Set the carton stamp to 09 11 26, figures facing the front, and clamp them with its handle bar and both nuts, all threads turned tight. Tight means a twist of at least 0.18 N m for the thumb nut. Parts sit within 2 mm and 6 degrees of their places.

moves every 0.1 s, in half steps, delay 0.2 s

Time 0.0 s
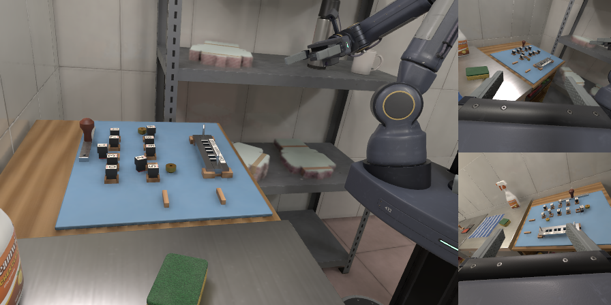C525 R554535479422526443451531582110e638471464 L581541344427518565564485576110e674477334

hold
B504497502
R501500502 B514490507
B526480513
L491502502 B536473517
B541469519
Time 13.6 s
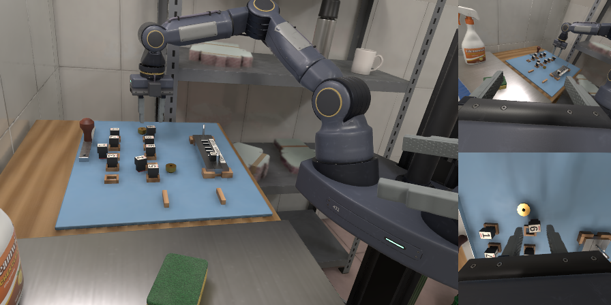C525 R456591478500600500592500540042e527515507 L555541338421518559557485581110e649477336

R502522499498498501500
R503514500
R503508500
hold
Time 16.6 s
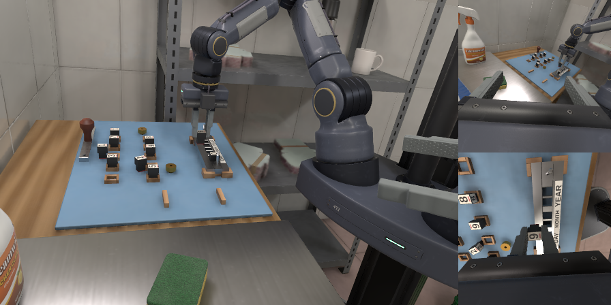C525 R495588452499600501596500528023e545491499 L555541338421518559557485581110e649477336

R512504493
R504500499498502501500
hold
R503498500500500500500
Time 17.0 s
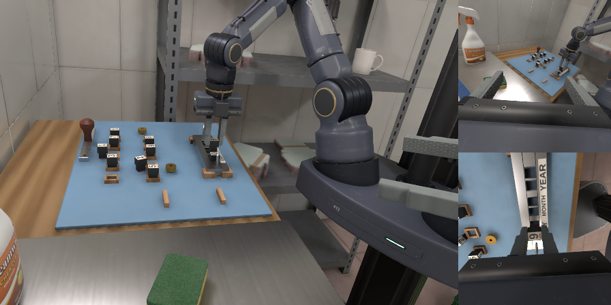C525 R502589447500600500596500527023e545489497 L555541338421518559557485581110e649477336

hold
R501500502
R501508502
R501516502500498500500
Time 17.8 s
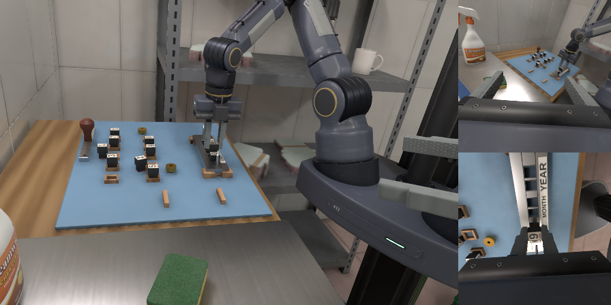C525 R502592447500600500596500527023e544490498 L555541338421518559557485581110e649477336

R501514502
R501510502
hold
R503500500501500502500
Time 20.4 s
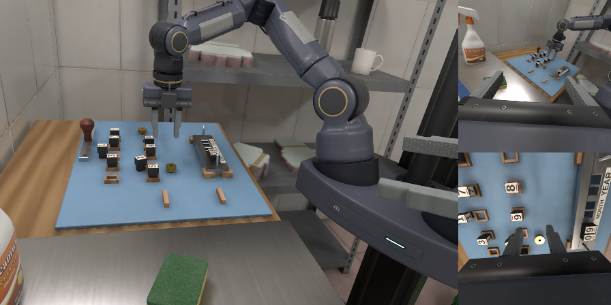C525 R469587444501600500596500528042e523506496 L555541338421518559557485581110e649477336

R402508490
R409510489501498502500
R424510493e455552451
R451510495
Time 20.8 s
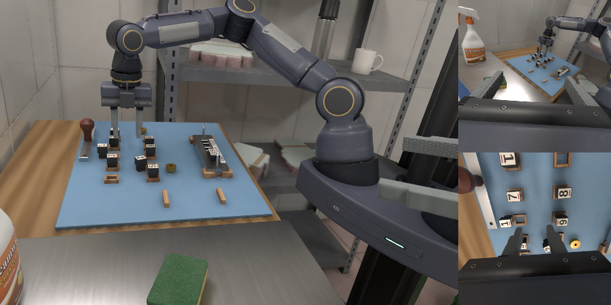C525 R446589441500600500596500529042e509518487 L555541338421518559557485581110e649477336

R476506498
hold
hold
hold
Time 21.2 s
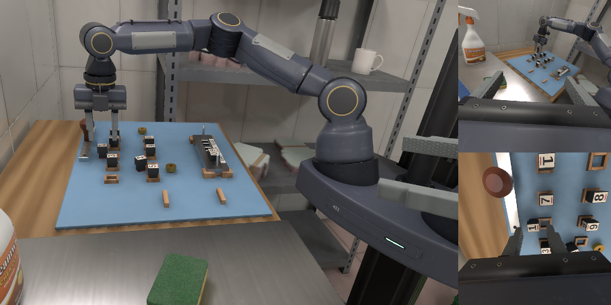C525 R434591440500600500596500529042e502526478 L555541338421518559557485581110e649477336

R501510502
R501524502
R503530500
R503524500
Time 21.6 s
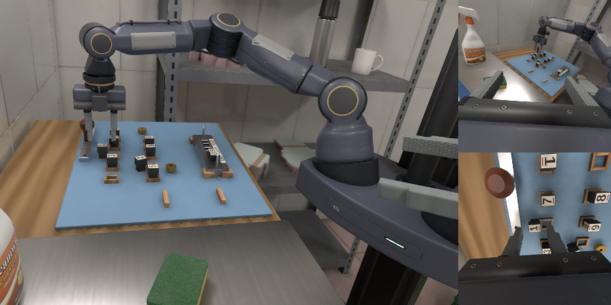C525 R434592440500600500596500529042e502526479 L555541338421518559557485581110e649477336

R503516500
R503508500
hold
hold
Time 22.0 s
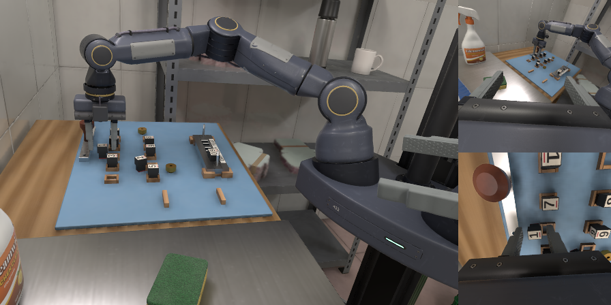C525 R434598440500600500596500529042e501529479 L555541338421518559557485581110e649477336

R502496499500500500478
hold
hold
R501498502
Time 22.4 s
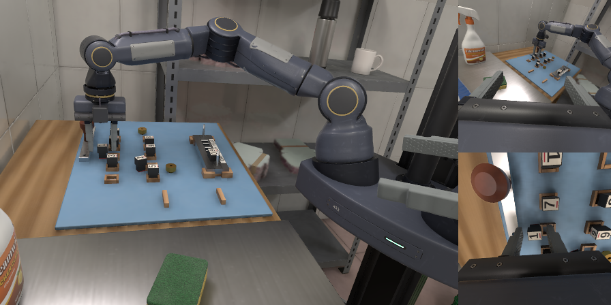C525 R434598440500600500596500529042e501529479 L555541338421518559557485581110e649477336

hold
hold
R503496500
R503484500500500500495
R503468500
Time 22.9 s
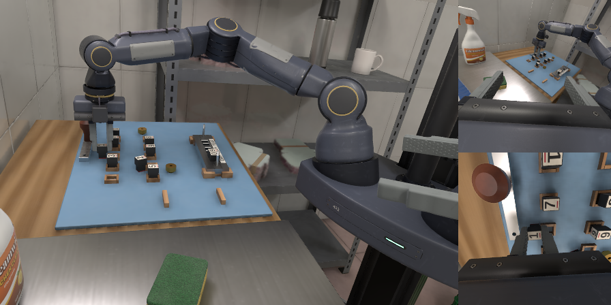C525 R434598440500600500596500529023e501529479 L555541338421518559557485581110e649477336

R503456500
R504454499
R514464502
R529474505
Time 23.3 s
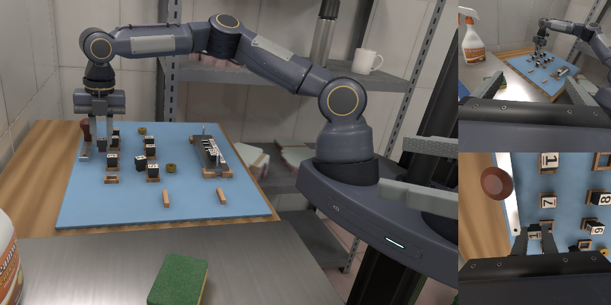C525 R434593440500600500596500529023e502526478 L555541338421518559557485581110e649477336

R557484512e532472546
R583488517
R597492522499502498500
R599496520
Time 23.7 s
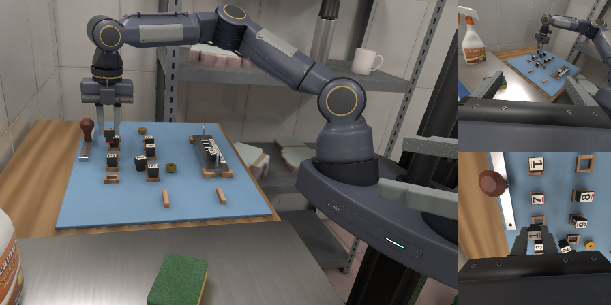C525 R443587442499600501596500529023e509518487 L555541338421518559557485581110e649477336

R597498519499502498500e561454544
R599500520500502500500e565452539
R599500520e565452529
R599500520e569450521
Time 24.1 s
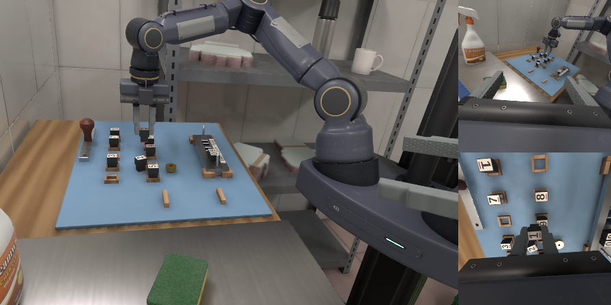C525 R461586446500600500596500528023e520509495 L555541338421518559557485581110e649477336

R596502520499502498500e570450512
R596504520e572450505
R589506518e567454499
R579508515500502500500e560460492
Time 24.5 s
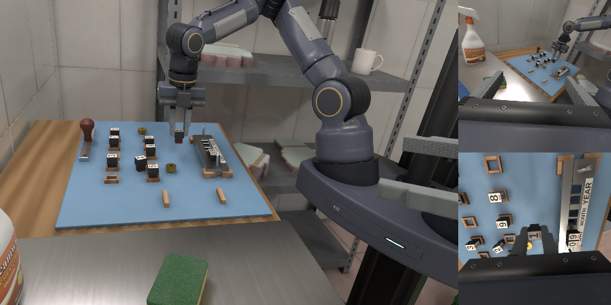C525 R482587450499600500596501527023e535498500 L555541338421518559557485581110e649477336

R557508512
R536506508
R515504503
hold
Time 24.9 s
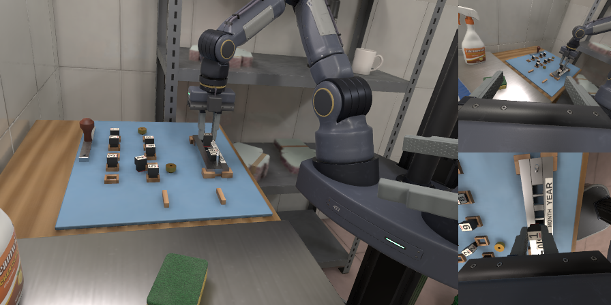C525 R499589453499600500597501526023e548489498 L555541338421518559557485581110e649477336

R501498502
hold
hold
R502506499
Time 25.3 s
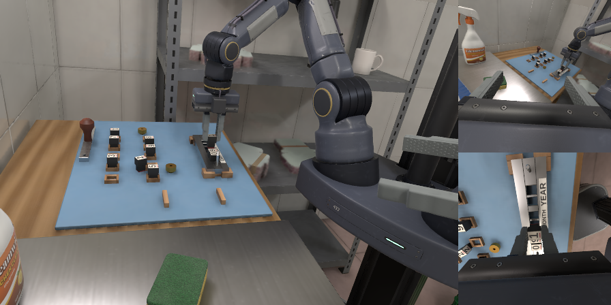C525 R500589454500600500597500526023e549488498 L555541338421518559557485581110e649477336

R502514499
R501518502
R501518502
R503518500
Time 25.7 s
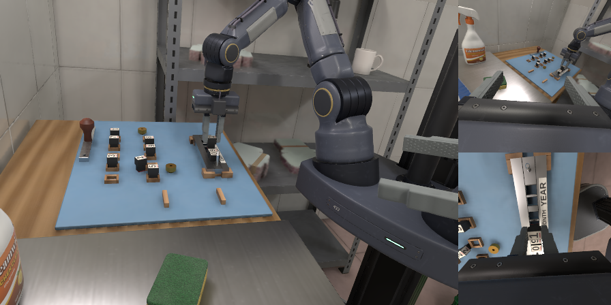C525 R500591454500600500597500526023e548489499 L555541338421518559557485581110e649477336

R503518500
R503514500
R501510502
hold
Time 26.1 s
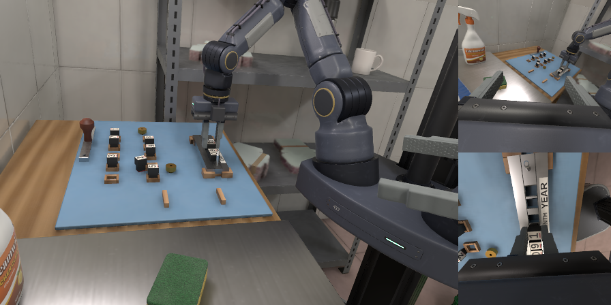C525 R500596454500600500597500526023e545492500 L555541338421518559557485581110e649477336

R503500500
hold
hold
R501498502500500500513
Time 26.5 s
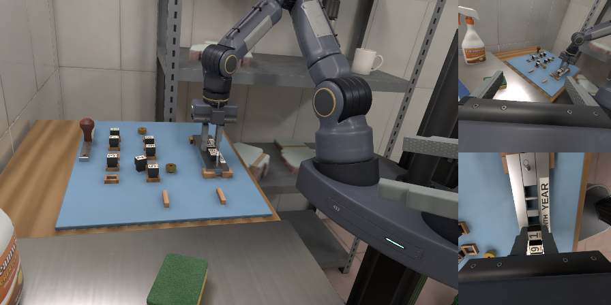C525 R500597454500600500597500526023e544492500 L555541338421518559557485581110e649477336

hold
hold
hold
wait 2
R502496499
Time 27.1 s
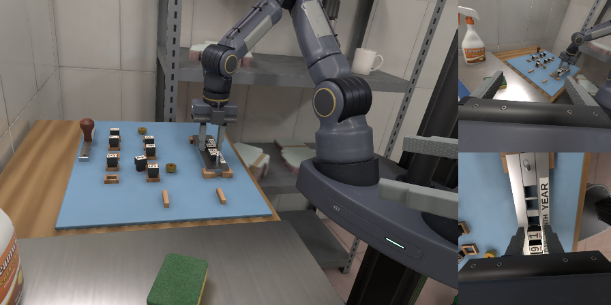C525 R500597454500600500597500526036e544492500 L555541338421518559557485581110e649477336

R502482499
R496466501
R466460508
R432464514
R411474518e455542520
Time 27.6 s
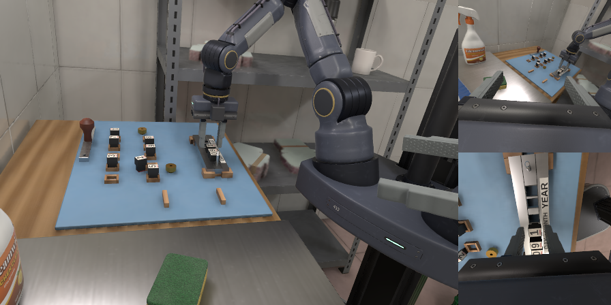C525 R500593454500600500597500526036e546490499 L555541338421518559557485581110e649477336

R401484518500500500506
R396492519
R399494519
R399494519
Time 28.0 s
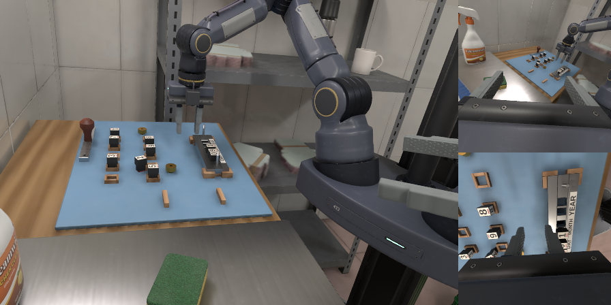C525 R481587457500600500597500526036e538497502 L555541338421518559557485581110e649477336

R399496519e438558487
R397500520e435562481
R402504520
R405508517
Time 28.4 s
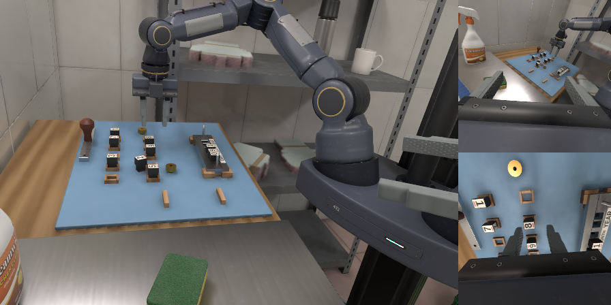C525 R459586461500600500597500526042e524509500 L555541338421518559557485581110e649477336

R417512516
R444514510
R470514507
R490508503
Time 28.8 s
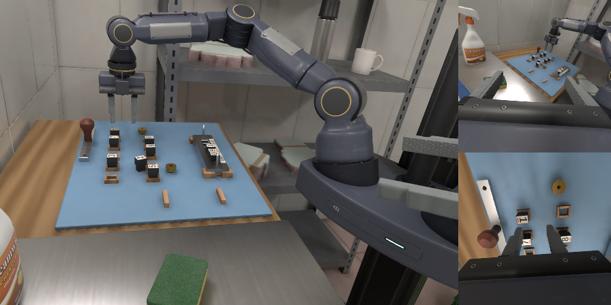C525 R438589465501600500597500526042e511522493 L555541338421518559557485581110e649477336

hold
hold
hold
R501512502
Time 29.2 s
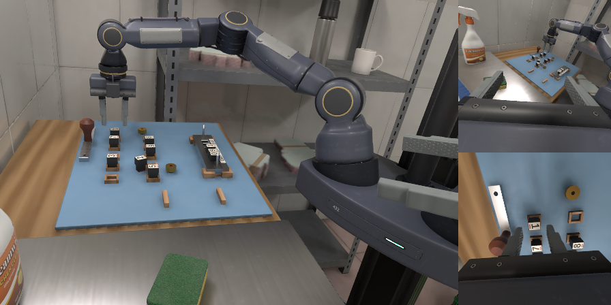C525 R434591466500600500597500526042e508525490 L555541338421518559557485581110e649477336

R500524500
R502528499
R502524499
R503514500
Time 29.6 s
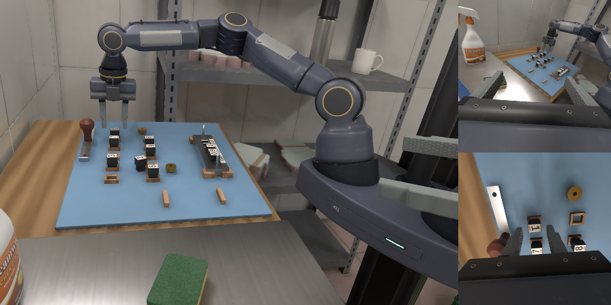C525 R434594466500600500597500526042e508526491 L555541338421518559557485581110e649477336

R503508500500500500478
hold
hold
hold
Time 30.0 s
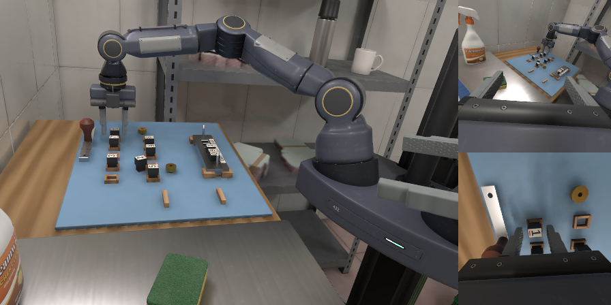C525 R434598466500600500597500526042e507528491 L555541338421518559557485581110e649477336

hold
hold
R503494500
R503482500500500500495
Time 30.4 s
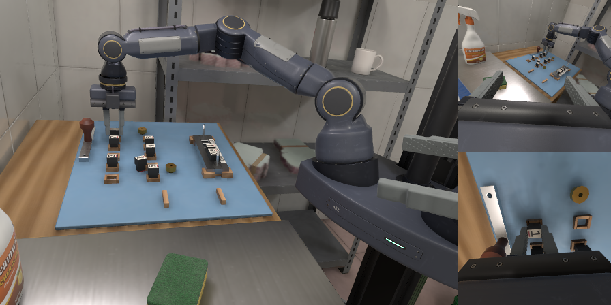C525 R434598466500600500597500526023e507528491 L555541338421518559557485581110e649477336

R503468500e503494500
R503456500
R506454501500502500500
R513464498500514500500
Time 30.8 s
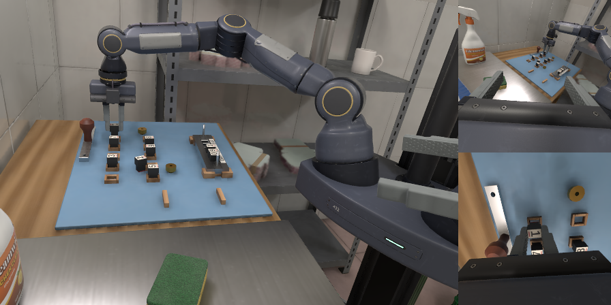C525 R434593466500600500597500526023e508526491 L555541338421518559557485581110e649477336

R525478496500530500500
R544484494500558500500
R562488493500582500500e539454525
R572492493500594500500e547448525
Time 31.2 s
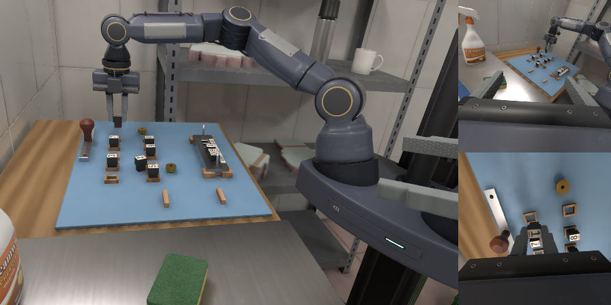C525 R437587465500600500600500509023e510522491 L555541338421518559557485581110e649477336

R575494493499600498500e548444516
R572496493499600498500e548442506
R572498493500598500500e547444499
R574498491500600500500
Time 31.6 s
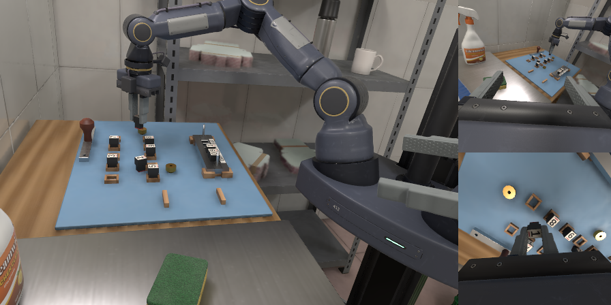C525 R452586464500600500582500442023e520510496 L555541338421518559557485581110e649477336

R572498493499598498500
R571498491499596498500
R572500493500600500500e549446475
R572500493500600500500e548450474
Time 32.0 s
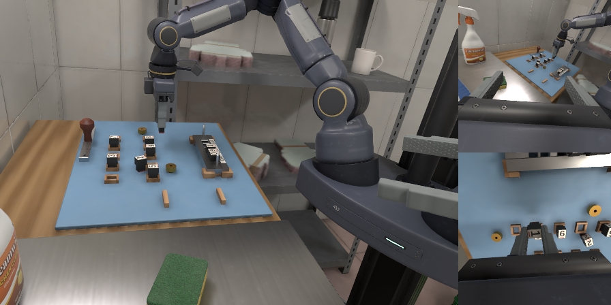C525 R468586462500600500521500402023e530497494 L555541338421518559557485581110e649477336

R572502493500598500500e547452469
R572502493500598500500e546454465
R572502493497598500500e547458462
R568504494497592500500e543464464
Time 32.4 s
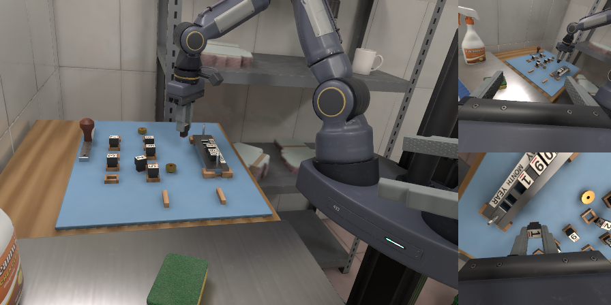C525 R483587460500600501448500414023e541485488 L555541338421518559557485581110e649477336

R561506494500582500500e537474469
R544506494500560500500
R526506498500536500500
R513504500500518500500
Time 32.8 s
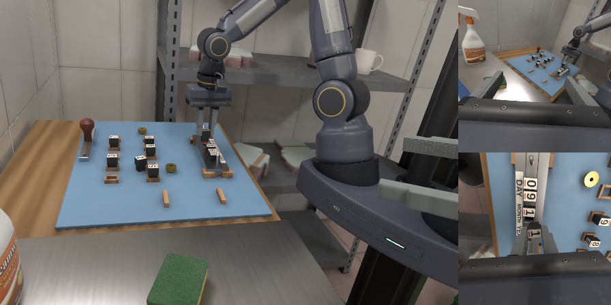C525 R497588459500600500407500463023e551477480 L555541338421518559557485581110e649477336

hold
hold
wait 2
R503508500
R502516499500498500500
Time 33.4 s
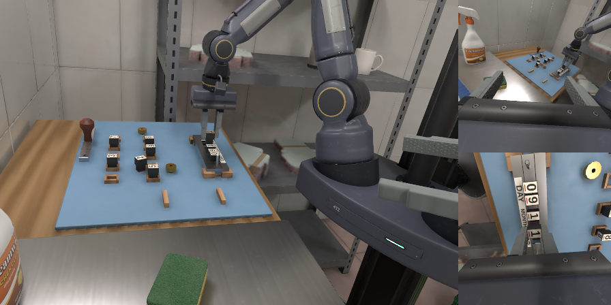C525 R499589459500600500403500474023e552476479 L555541338421518559557485581110e649477336

R502520499
R501518502
R502518503
R503518500
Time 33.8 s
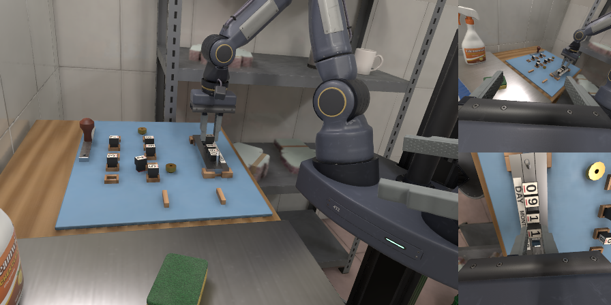C525 R499592458500600500404500473023e550478480 L555541338421518559557485581110e649477336

R503524500
R501512502
R501504502
hold
